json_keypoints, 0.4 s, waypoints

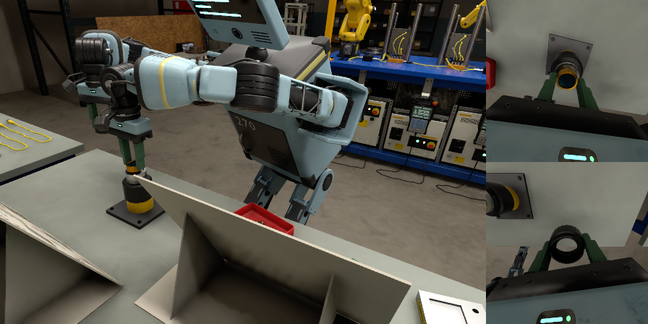R 536 -209 187, 0 0 -100, 47 -88 0, 58. L 552 -9 149, 0 1 -100, 25 -97 -1, 39. Base. Camera 861 711 526, -62 -64 -45, -73 69 3
{"right": {"points": [535.7, -209.4, 307.0, 517.2, -174.7, 187.2, 554.0, -243.4, 186.9]}, "left": {"points": [552.9, -9.4, 269.3, 559.6, -37.2, 149.1, 545.1, 19.9, 149.5]}, "base": [0.0, 0.0, 0.000]}

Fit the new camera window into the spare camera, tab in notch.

{"right": {"points": [535.6, -209.3, 307.2, 519.4, -178.8, 187.3, 551.7, -239.1, 187.1]}, "left": {"points": [551.2, -10.1, 263.0, 556.7, -33.2, 142.8, 544.6, 14.3, 143.1]}, "base": [0.0, 0.1, 0.000]}
